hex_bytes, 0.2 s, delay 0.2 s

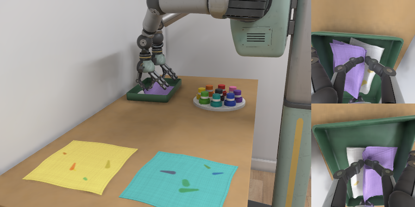R 0 388 1552, 0 100 0, 96 0 -29, 0, tips 0 -6 144, 23 102 129, 0 11 147, -23 102 129. L -61 387 1370, -1 100 0, -95 -1 30, 0, tips 0 12 144, 23 -104 128, 0 -5 143, -23 -106 126. Base. Camera 443, -1 33 95, 100 4 0

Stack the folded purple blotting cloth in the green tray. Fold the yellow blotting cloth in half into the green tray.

7FF791825800800800FFF800800800800800800800800800800800800806878821800800800FFF800800800800800800800800800800800800800800800
